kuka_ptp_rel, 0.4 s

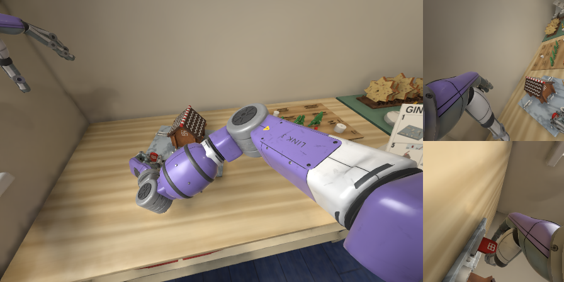R joints 98 11 -117 93 -10 -79 39, 586 9 55, 79 -51 -34, 55 84 0, 17, tips 15 23 124, 16 68 125, 6 43 72, -10 40 64. L joints 107 33 -39 70 82 -80 -21, 650 151 374, 17 -20 -97, -63 74 -26, 96, tips 15 12 123, 21 -106 124, 4 -106 125, -13 -107 122. Torso joints 428. Base. Camera 161 -34 512, 64 -30 -71, -43 -91 0

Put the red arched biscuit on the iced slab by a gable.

R: PTP_REL {A1 2.50, A2 4.04, A3 1.16, A4 5.96, A5 0.89, A6 -0.96, A7 -1.88}
R: GRIP(1.5)
R: SET_thumb({thumb_x 0.1, thumb_y 1.4, thumb_z -0.8})
R: SET_index({index_x 0.0, index_y -2.0, index_z -0.9})
R: SET_middle({middle_x 0.1, middle_y 0.1, middle_z -4.0})
R: SET_ring({ring_x 0.0, ring_y 0.1, ring_z -4.0})
L: PTP_REL {A1 0.03, A2 -0.05, A3 -0.04, A4 0.03, A5 -0.05, A6 0.00, A7 0.07}
